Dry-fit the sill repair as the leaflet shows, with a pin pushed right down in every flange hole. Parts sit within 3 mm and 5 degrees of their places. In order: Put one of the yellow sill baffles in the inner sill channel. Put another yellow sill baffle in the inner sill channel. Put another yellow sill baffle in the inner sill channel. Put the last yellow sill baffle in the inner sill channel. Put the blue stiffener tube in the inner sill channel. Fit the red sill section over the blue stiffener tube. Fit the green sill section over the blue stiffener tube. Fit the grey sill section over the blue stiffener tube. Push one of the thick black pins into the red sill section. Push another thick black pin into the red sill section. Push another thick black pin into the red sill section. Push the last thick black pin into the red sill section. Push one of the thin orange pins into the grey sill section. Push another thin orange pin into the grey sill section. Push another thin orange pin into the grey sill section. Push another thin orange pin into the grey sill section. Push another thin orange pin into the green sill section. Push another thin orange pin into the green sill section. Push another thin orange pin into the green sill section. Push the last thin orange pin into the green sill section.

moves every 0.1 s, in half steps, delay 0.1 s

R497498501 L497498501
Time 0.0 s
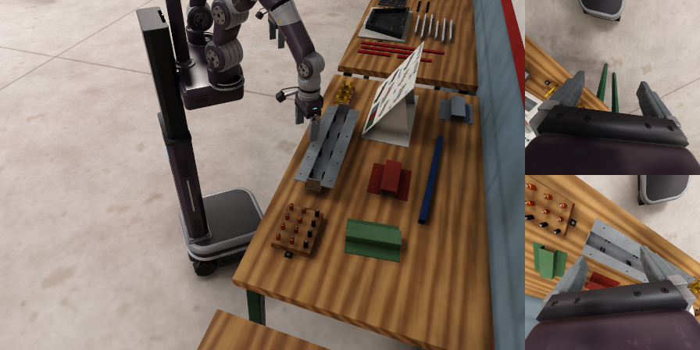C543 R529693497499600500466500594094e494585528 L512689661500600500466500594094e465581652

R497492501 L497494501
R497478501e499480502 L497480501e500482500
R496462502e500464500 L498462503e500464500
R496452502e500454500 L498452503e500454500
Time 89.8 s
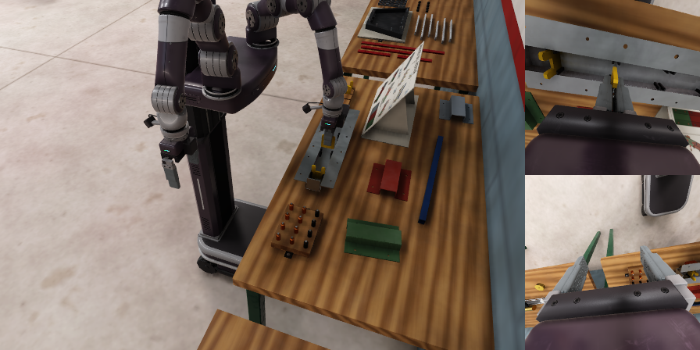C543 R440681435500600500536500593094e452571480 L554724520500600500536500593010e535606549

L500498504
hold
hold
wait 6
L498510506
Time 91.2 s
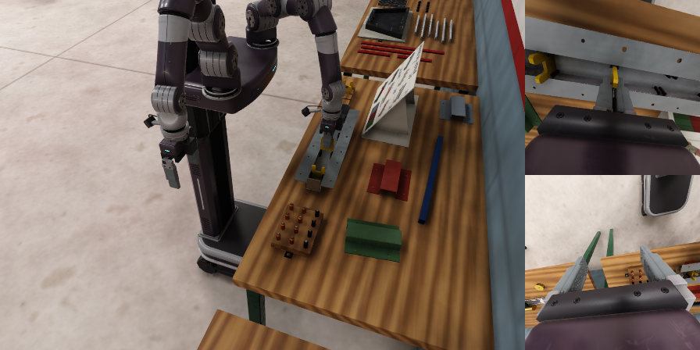C543 R441681435500600500536500593094e452571480 L554729521500600500535500594010e536609549

L498528503
L498528503
L501526503
L501516503
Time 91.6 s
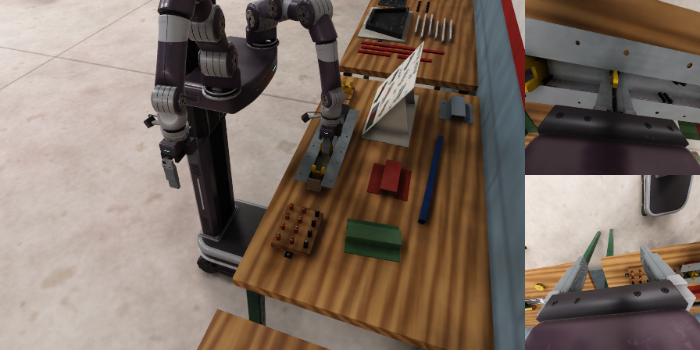C543 R441681435500600500536500593094e452571480 L554736521500600500535500594010e537616547

L499504502
hold
hold
L499500502500500500512
hold
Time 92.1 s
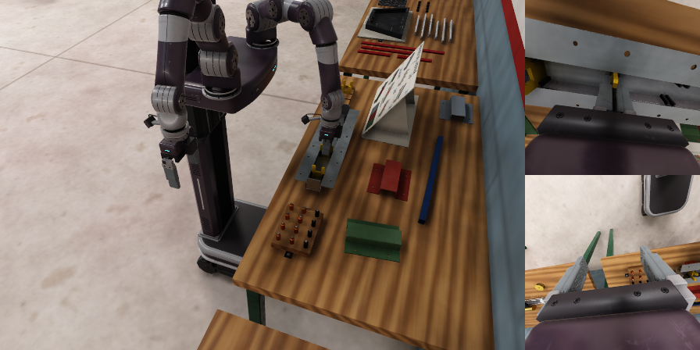C543 R441681435500600500536500593094e452571480 L554736521500600500535500594012e537616547

hold
hold
L501482503
L501456503
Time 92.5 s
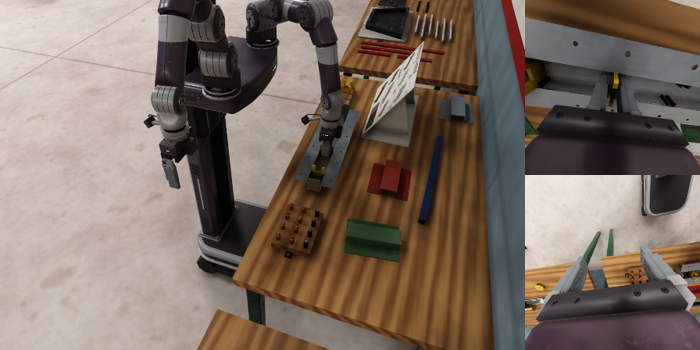C543 R441681435500600500536500593094e452571480 L554737521500600500535500594022e537616547

L501422506
L501390513
L509392541
L523426583
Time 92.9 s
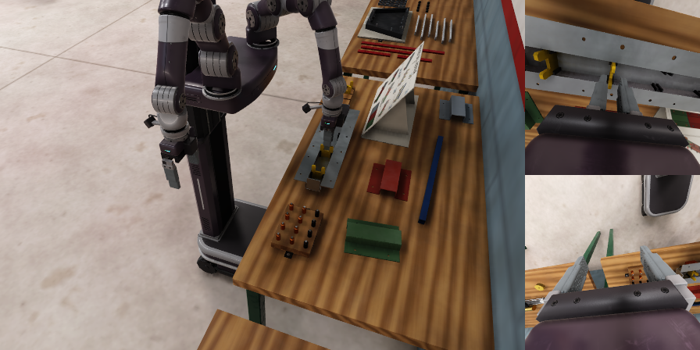C543 R441681435500600500536500593094e452571480 L555721522500600500535500594022e535603551

L534462616
L539486629
L541498634502500501503
L541500634
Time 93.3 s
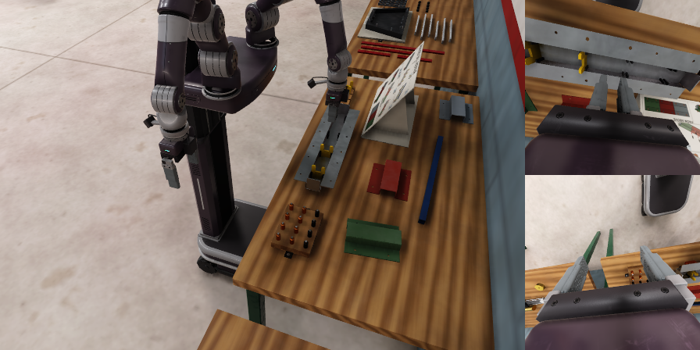C543 R440681435500600500536500593094e452571480 L561711543500600499535501593022e540591566

L541500634
L540500636
L540498636
L540500636
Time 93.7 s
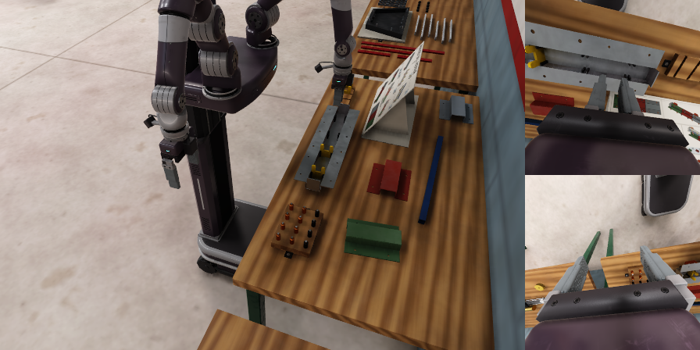C543 R441681435500600500536500593094e452571480 L570711571500600499536501593025e549588583

L540500636
L542500635
L542500635502500501503
L541500637
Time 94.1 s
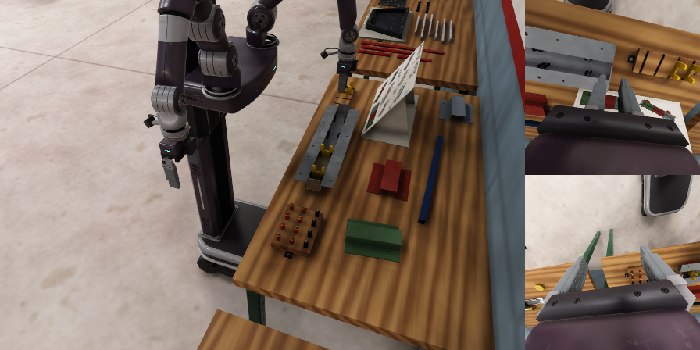C543 R441681435500600500536500593094e452571480 L581711603500600499536501593026e556589608

L540500636
L541500637
L538514621
L529536596
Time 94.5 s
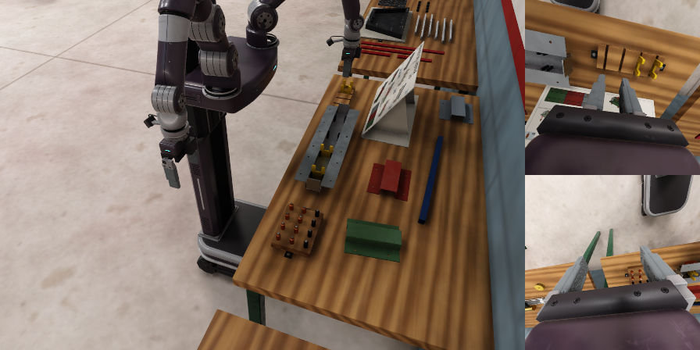C543 R441681435500600500536500593094e452571480 L588711627500600499536501593028e557592622

L521556565
L509568534
L503570514501498498500
L500562504
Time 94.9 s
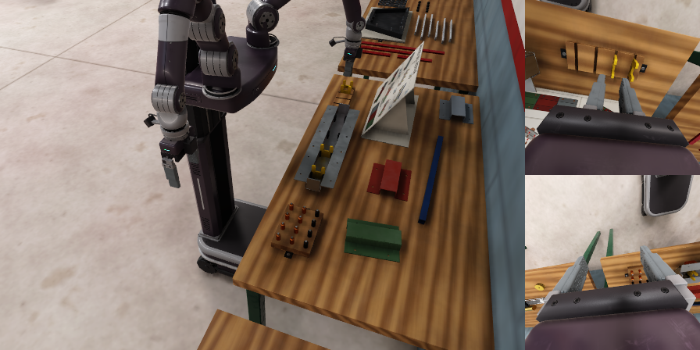C543 R441681435500600500536500593094e452571480 L593721642499600499536501593028e562603632

L497544501501500498500
L497520501
hold
hold
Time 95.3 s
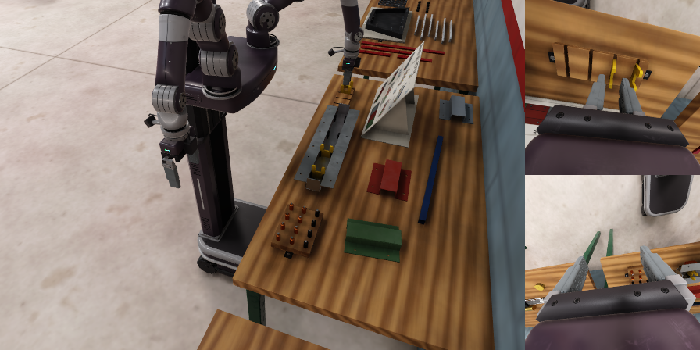C543 R441681435500600500536500593094e452571480 L593731642500600500535500594028e565611633

hold
hold
L499538502
L498572499500502500494
L498564499
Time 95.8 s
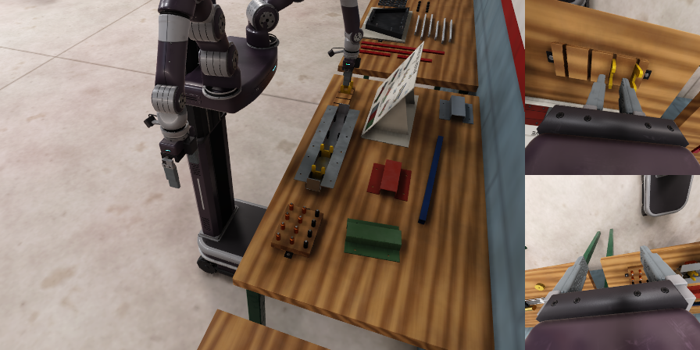C543 R440681435500600500536500593094e452571480 L593734642500600500535500594028e566613634

L499534502
L497512501
hold
hold
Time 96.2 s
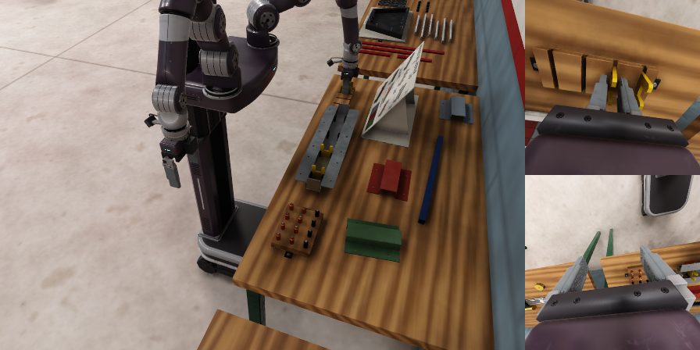C543 R441681435500600500536500593094e452571480 L593743642500600500536500593022e568621634

L497498501500500500479
L499500502
hold
hold
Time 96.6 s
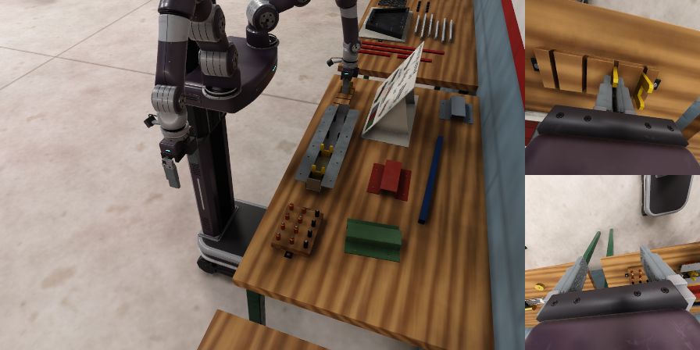C543 R441681435500600500536500593094e452571480 L593743642500600500536500593010e568621634

hold
L500494500
L500486500
L499474502
L497466501
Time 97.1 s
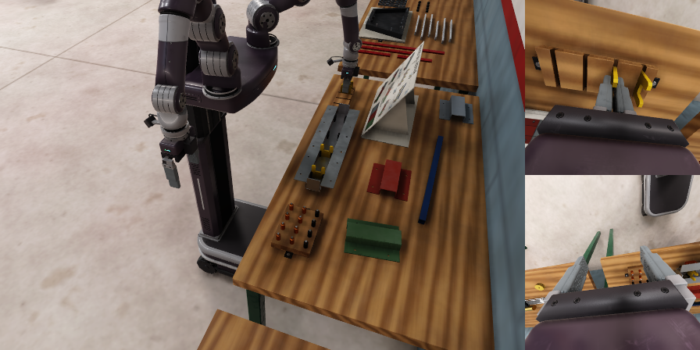C543 R441681435500600500536500593094e452571480 L593741642500600500536500593010e568620634

L497460501
L497458501
L499464502
L500474500
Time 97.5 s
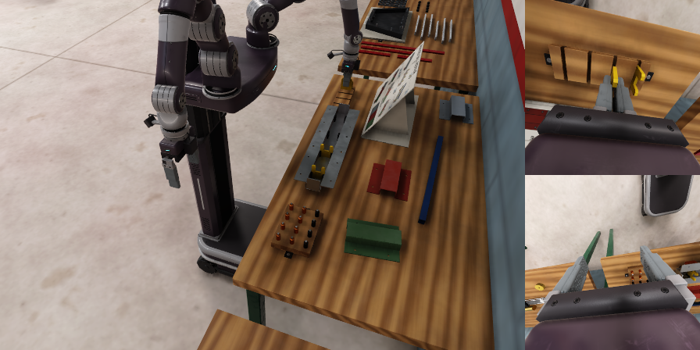C543 R441681435500600500536500593094e452571480 L593732642500600500536500593010e565612633

hold
L499496502
L499498502
hold
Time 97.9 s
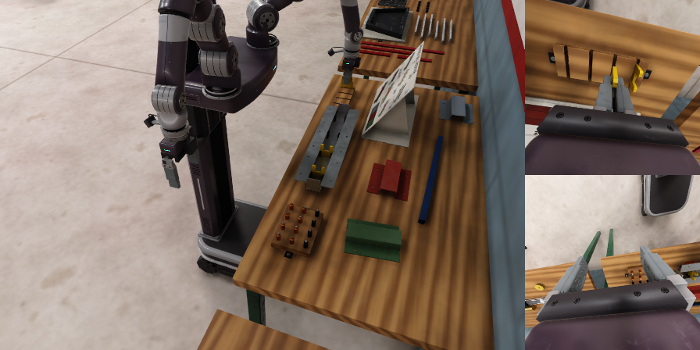C543 R441681435500600500536500593094e452571480 L593731642500600500536500593010e565610633

hold
hold
hold
L498500499
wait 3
L498472496
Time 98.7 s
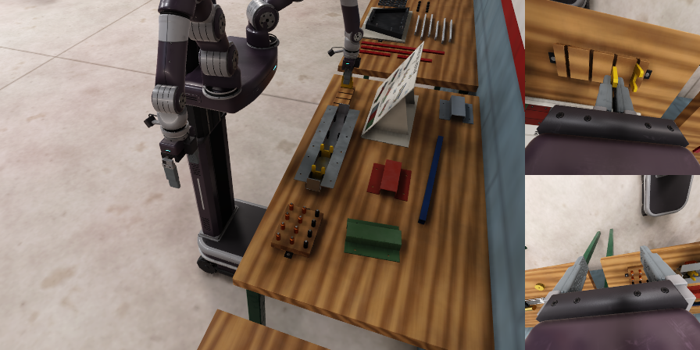C543 R441681435500600500536500593094e452571480 L593731642500600500536500593010e565610633

L493446484
L484438454
L474444425
L469464403500500500500
